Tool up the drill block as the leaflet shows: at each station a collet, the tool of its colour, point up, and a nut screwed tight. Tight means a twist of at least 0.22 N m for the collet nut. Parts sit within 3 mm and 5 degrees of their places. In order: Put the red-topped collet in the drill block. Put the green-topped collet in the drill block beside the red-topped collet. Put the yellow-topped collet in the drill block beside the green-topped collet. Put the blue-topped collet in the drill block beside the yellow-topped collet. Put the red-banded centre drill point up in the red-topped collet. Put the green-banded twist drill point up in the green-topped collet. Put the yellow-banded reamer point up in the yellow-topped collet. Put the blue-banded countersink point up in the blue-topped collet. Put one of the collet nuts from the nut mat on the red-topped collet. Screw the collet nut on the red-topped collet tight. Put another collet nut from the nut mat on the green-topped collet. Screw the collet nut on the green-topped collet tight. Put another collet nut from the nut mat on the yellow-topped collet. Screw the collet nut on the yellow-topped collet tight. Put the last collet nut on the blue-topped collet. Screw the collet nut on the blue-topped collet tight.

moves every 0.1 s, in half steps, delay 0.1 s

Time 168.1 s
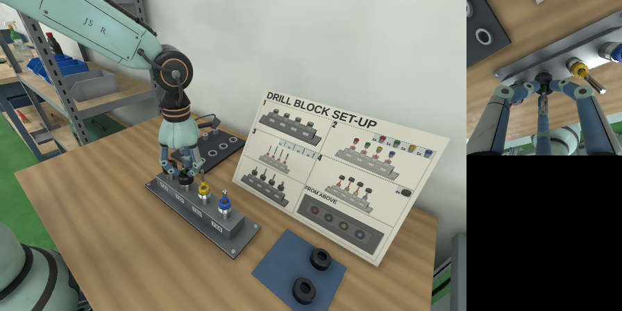C536 R470590359500600500514500401021t500483646i516509646m482508648e402484326

R500500500502390500500
R500500500502390500500
R500500500500388500500
R500500500500390500500
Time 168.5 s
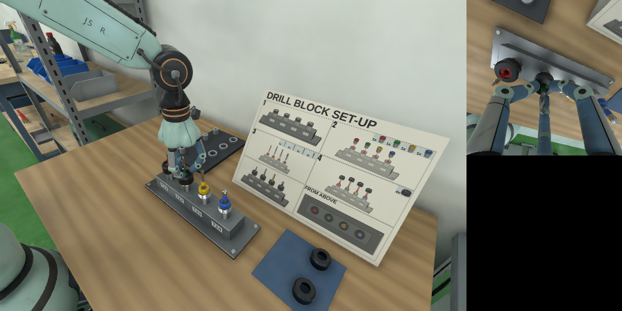C536 R470590359500600500583500443019t500483646i516509646m485509647e402484326

R500500500502392500500
R500500498502390502500
R500500500500390500500
R500502500500390500500
